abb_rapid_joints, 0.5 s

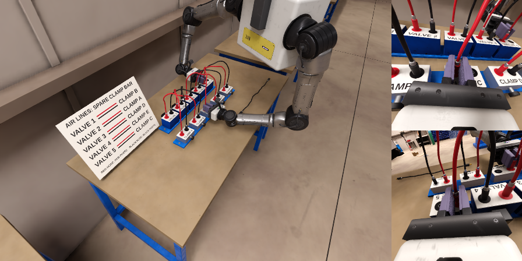R joints 30 69 -100 85 -23 80 -155, 151 -358 96, -45 89 -8, 89 45 1, 12. L joints -13 7 -45 90 106 -24 66, 253 -131 69, 36 -93 -7, -93 -37 0, 12. Torso joints 550. Base. Camera 772 719 885, -33 -62 -71, -89 46 1
T_ROB_R: MoveAbsJ [30.0,68.6,-99.9,85.1,-23.5,79.8,-155.4], vmax, fine, tool0;
T_ROB_R: g_MoveTo 12.4;
T_ROB_L: MoveAbsJ [-13.0,6.6,-44.9,90.3,105.7,-23.8,66.1], vmax, fine, tool0;
T_ROB_L: g_MoveTo 12.4;
Set_torso [549.6];
Set_base [0.0,0.0,0.0];

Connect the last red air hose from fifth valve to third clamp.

T_ROB_R: MoveAbsJ [29.8,68.4,-100.0,84.9,-23.9,78.8,-155.2], vmax, fine, tool0;
T_ROB_R: g_MoveTo 0.0;
T_ROB_L: MoveAbsJ [-12.9,6.9,-45.4,90.0,104.7,-22.6,67.0], vmax, fine, tool0;
T_ROB_L: g_MoveTo 0.4;
Set_torso [547.7];
